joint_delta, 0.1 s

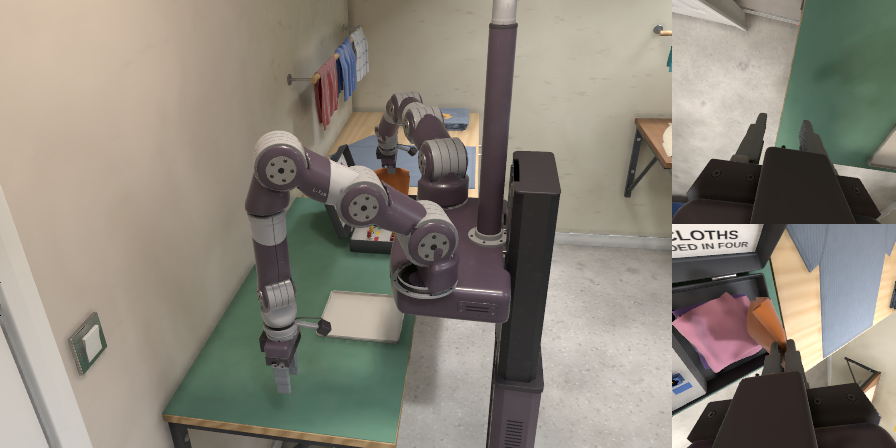R joints 65 74 4 51 -30 24 -42, 293 -805 180, 1 -53 -85, 3 -85 53, 9. L joints 22 53 -8 134 107 0 -127, 338 300 160, 0 0 -100, 4 -100 0, 48. Torso joints 900. Base. Camera -45 1204 1040, 24 -85 -47, -97 -24 -6

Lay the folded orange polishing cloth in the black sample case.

R496501527504453473553496 L500510481509501500499500
